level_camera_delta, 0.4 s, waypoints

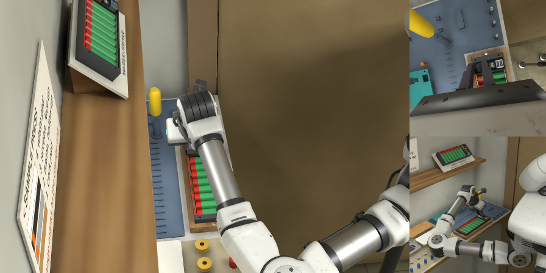R -29 975 1024, -6 87 50, 99 0 12, 19. Camera 1021, 0 68 73, 100 0 0

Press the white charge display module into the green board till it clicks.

R500503500500500500515
